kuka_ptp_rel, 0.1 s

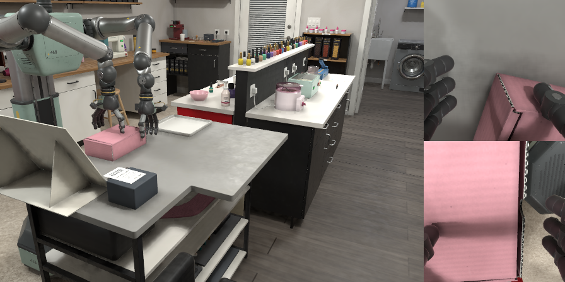R joints 107 21 -124 107 -60 11 -9, 473 -103 91, -6 0 -100, -100 -3 6, 106, tips 0 -66 144, 23 58 147, 0 57 146, -23 58 147. L joints 100 8 -127 82 -45 12 -89, 585 10 47, 8 -16 -98, 24 -96 17, 79, tips 0 49 145, 23 -47 147, 0 -47 147, -23 -47 147. Torso joints 746. Base. Camera 1508 -1204 588, -41 84 -36, 90 44 1

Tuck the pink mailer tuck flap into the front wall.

R: GRIP(103.5)
R: SET_thumb({thumb_x 0.0, thumb_y 1.5, thumb_z -0.6})
L: GRIP(78.4)
